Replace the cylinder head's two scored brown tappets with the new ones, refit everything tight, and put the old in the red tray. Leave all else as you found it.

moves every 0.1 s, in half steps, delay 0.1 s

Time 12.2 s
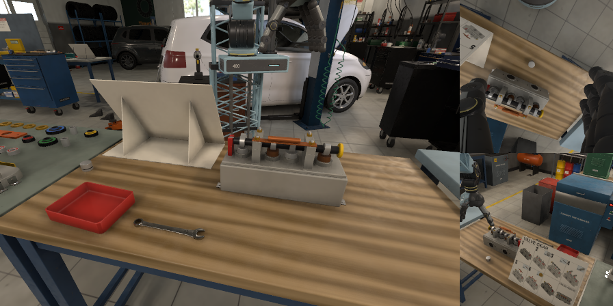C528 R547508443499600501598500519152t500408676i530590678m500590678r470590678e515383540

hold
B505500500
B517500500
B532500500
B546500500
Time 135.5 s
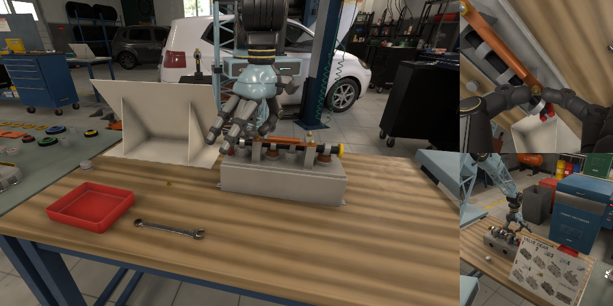C528 R516558381500600501415500447013t500481657i530623658m500517660r470623658e529408463

R498500501501522502500r500501499
hold
hold
R502500499t500501500m500498500
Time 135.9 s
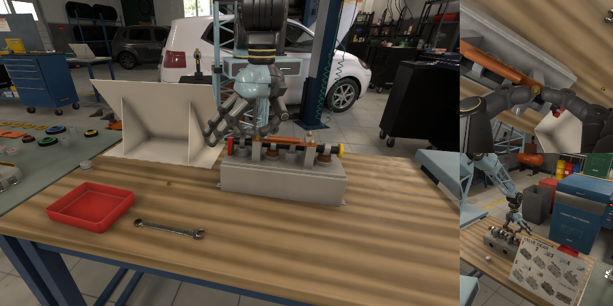C528 R516558381499600501404500471013t500481657i530624657m500517660r470624657e533408462

R500500500500498500500t500504500m500495500
Rt500503499i500499501m500495498r500498502
R500500500500496500500t500500501i500501500m500499500r500500501
R500500500500494500500t500502501
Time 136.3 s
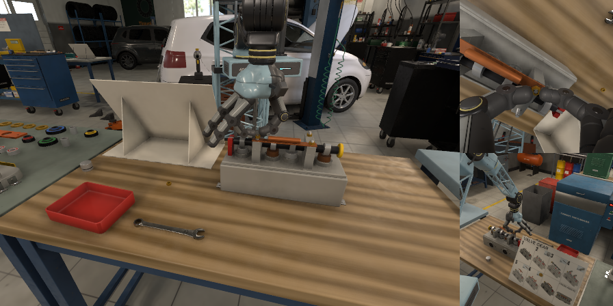C528 R516558381499600501405500470007t500483657i530624657m500514660r470624657e533408462

R500500500500486500500t500501499i500498502m500496498r500498502
R500500500500460500500i500495504r500495504
R500500500500434500500t500502499i500494505m500495498r500495504
R500500500499420498500t500502499i500494505m500495498r500494505
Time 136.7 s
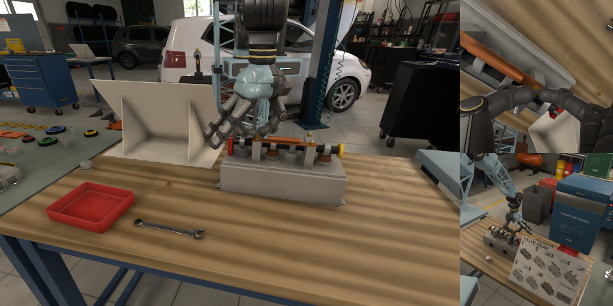C528 R516558381499600501407500463007t500484657i530624658m500514659r470623658e531408462

R500500500499418498500t500503499i500493506m500494498r500493505
R500500500498418501500i500493505r500493505
R501500502498418501500t500504498i500496503m500493497r500493505e456498504
R501500502500418500500t500505498i500498502m500492497r500492505
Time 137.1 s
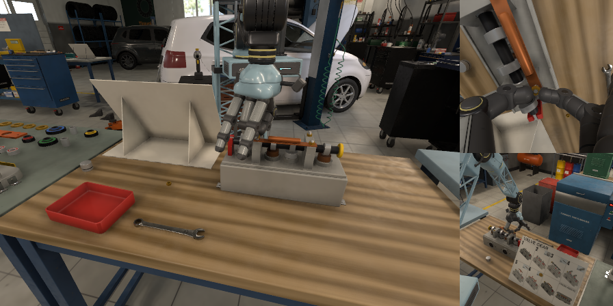C528 R516558381499600501442500419006t500484657i530616664m500513659r470615665e523407463

R500500500500418500500i500495503m500491496r500492505
R500500500500418500500t500506497i500496503m500490495r500492505
R501500502500418500500t500505497m500491495r500492505
R498500501500418500500m500492496r500493504
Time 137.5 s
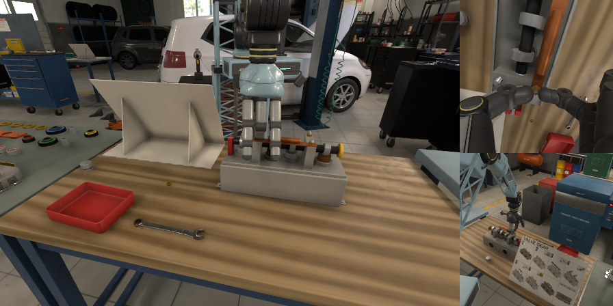C528 R516558381499600500505500400006t500484658i530607671m500513660r470605671e515407464

R501500502500422500500t500504498i500501499
R501498502500450500500m500493497r500497501
R498494501t500503498r500497501
R500490500m500494497r500497501
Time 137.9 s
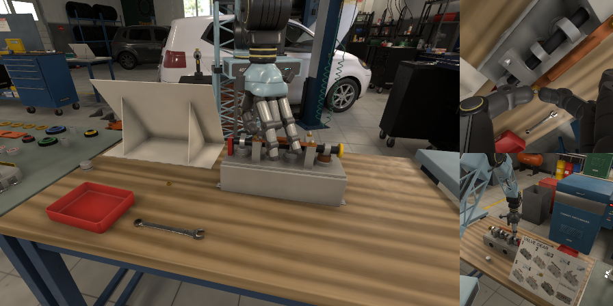C528 R516558381499600500553500415006t500484658i530606672m500513660r470598675e508408464

R500486500
R500482500m500495497
R500478500t500502499r500501499
R500478500i500506496r500503499
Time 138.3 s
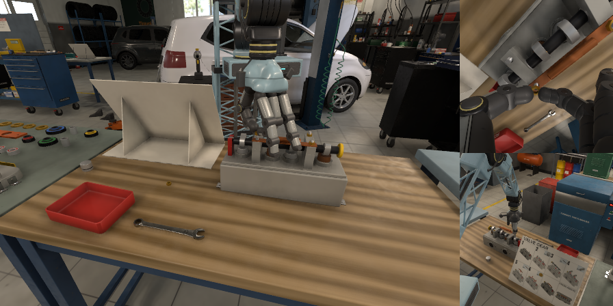C528 R516556381499600500553500415006t500484658i530604673m500513660r470595676e508407465

R498480501r500504498
Ri500506496
R500494500t500503498
hold
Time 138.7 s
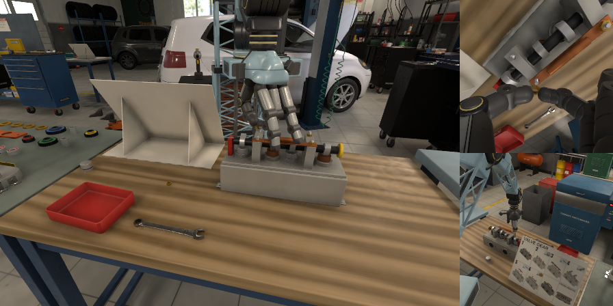C528 R516552381499600499553500415006t500483658i530606672m500512660r470599674e508405467

hold
R504492502
R511482501
R524480500499500498500r500499501
